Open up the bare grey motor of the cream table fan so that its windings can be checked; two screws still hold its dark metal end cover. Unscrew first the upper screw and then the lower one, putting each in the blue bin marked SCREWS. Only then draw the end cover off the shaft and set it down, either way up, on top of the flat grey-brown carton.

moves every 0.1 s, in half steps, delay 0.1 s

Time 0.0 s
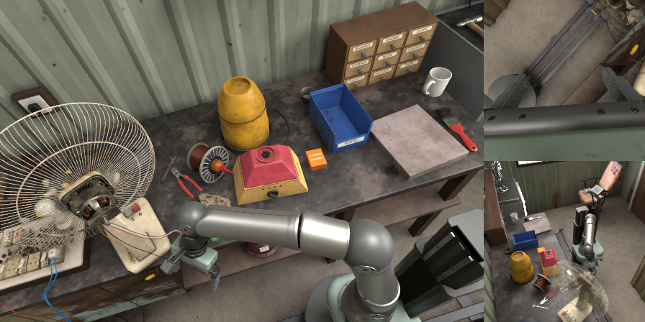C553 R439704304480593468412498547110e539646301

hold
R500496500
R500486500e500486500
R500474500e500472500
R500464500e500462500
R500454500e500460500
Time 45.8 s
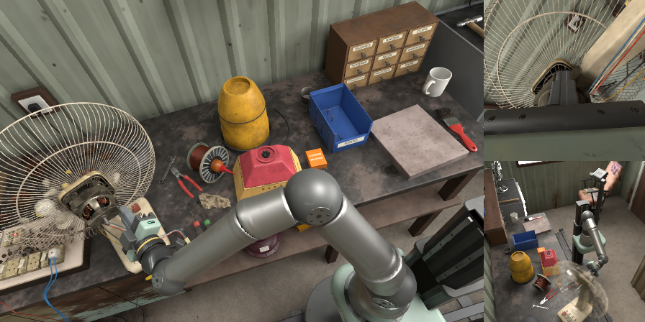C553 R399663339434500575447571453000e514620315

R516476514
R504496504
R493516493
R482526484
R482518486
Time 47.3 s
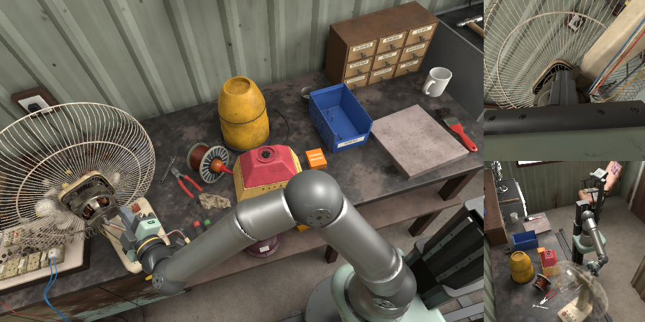C553 R398663339434500575447571453000e514619315

R518470514e528484503
R516476514
R505494506
R491516493
R482528484
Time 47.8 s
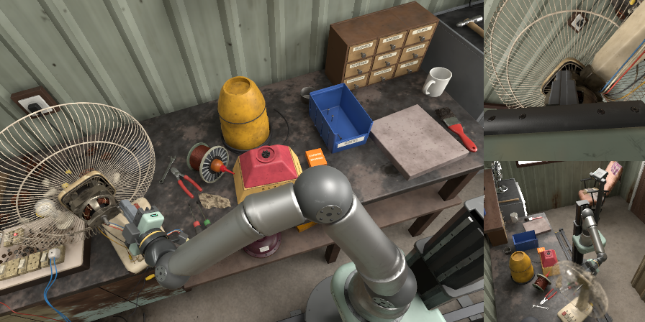C553 R401660342434500575447571453000e518617315

R484518486
R493500493
R509482507
R518470516
R516476514
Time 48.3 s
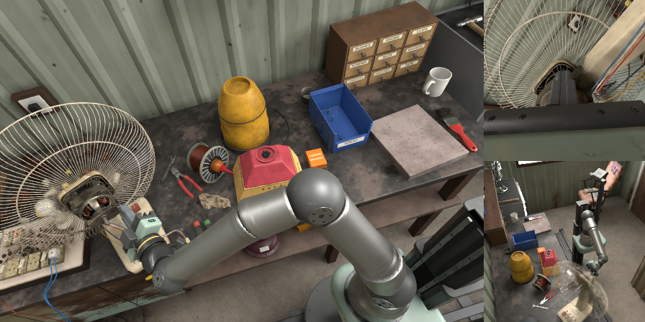C553 R400662340434501575447571453000e515619315

R505494506
R491518493
R482528484
R484516486
R493498495
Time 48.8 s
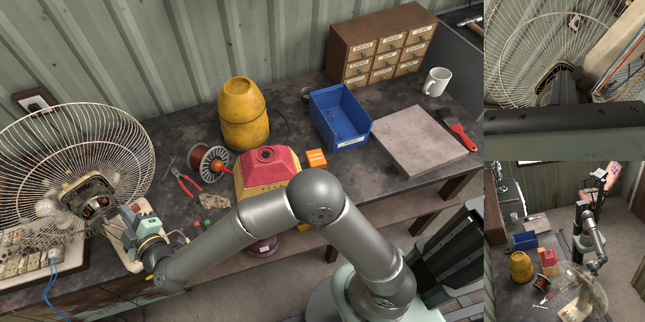C553 R398663339434500575447571453000e514619315

R509482507
R518470516
R516476514
R507494505
R491518493
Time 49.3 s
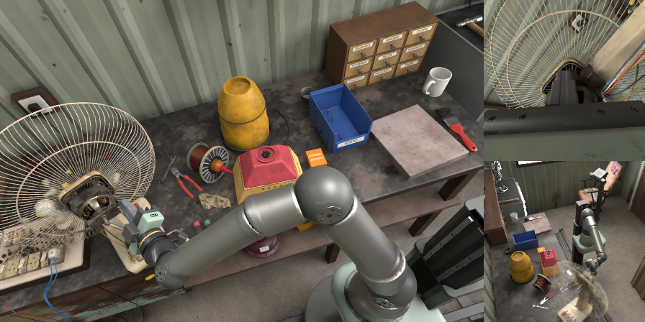C553 R401659342434500575447571453000e518617314

R482526484e473518511
R482516484
R493498495
R509482505
R518472514
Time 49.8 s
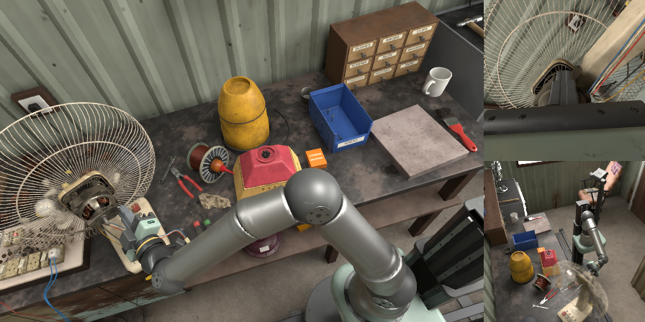C553 R399662340434500575447571453000e514620316

R518478514
R509494507502498502517
R496512500
R491514493500500500500
R493510491
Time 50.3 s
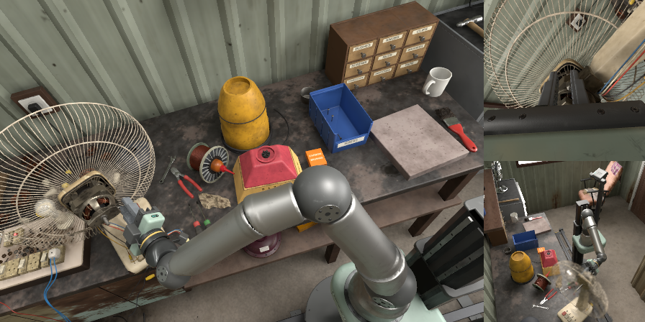C553 R401660341433499574447571453017e518617315

hold
hold
hold
R500500500500500500483
hold
hold
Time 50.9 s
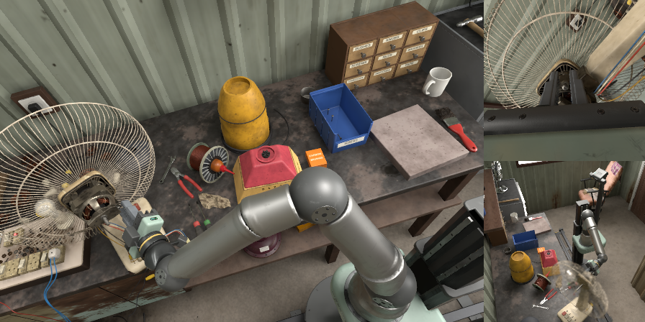C553 R400661341433499575447571453000e516618315

hold
R498500500
R493506495
R489512491
R489506491
R496494496
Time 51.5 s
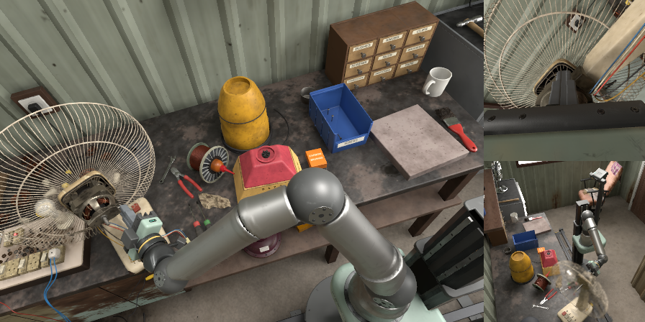C553 R399663340433500575447571453000e515619315

R509482507
R518470514
R520470518
R511484509
R493514493
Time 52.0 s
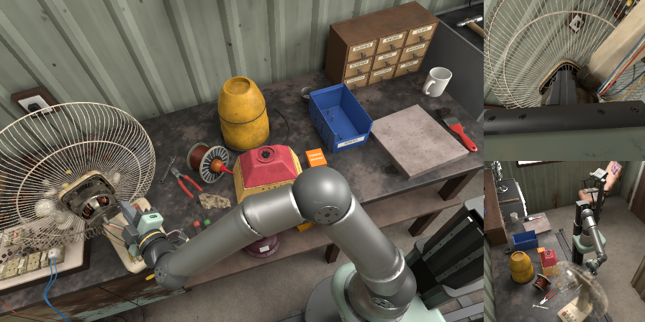C553 R401659342433500575447571453000e518617315

R482528484
R482518484
R493500493
R509482507
R518470516
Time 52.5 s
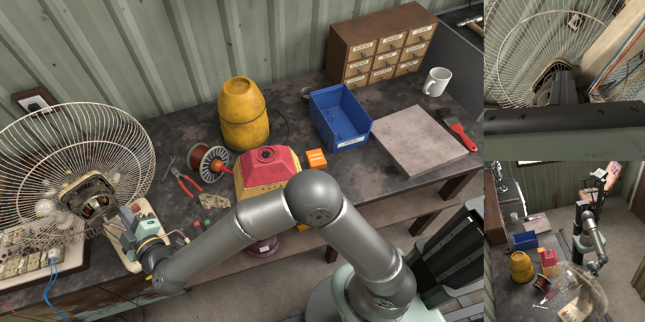C553 R398663339433500575447571453000e515619315

R518476516
R507496505500500500517
R496512496500500500500e493506509
R491514493
R491510495
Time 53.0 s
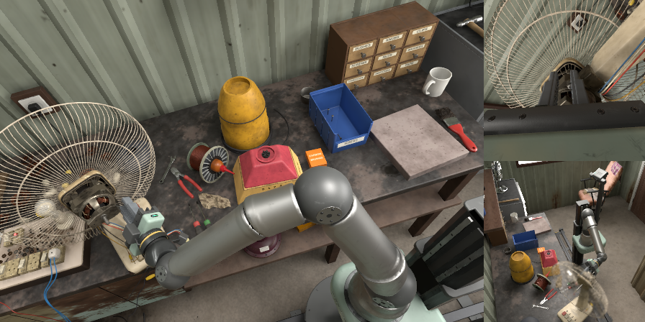C553 R401660341433500575447571453017e518617315

hold
hold
hold
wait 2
R497492492482500520500
R493486487466500538500
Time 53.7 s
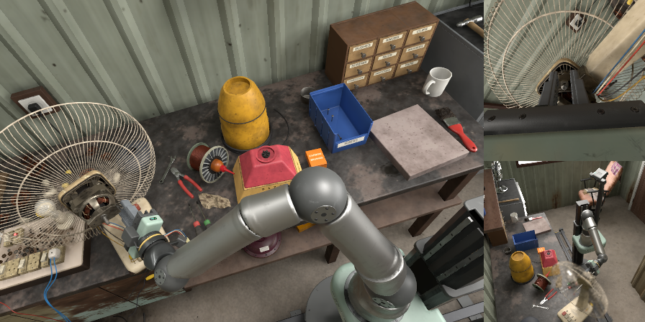C553 R400661340434500575445568452017e516618315

R495492490475500527500
R498498498493500509483
R500498500500500502500
hold
hold
R500500500502500498500
